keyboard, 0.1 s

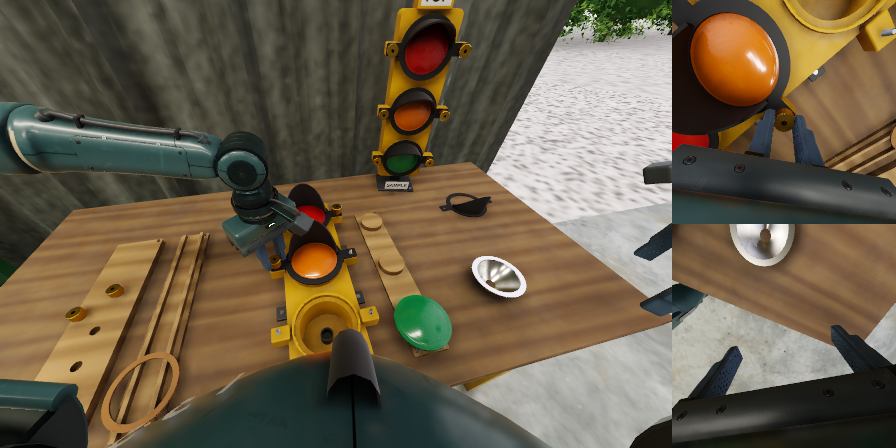R 464 285 186, -1 100 0, 65 1 76, 110. L -122 357 273, 0 100 -1, -68 -1 -74, 23. Base. Head 3 44. Camera 1307, 0 69 72, 100 0 0

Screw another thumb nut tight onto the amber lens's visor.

L> e11 x23
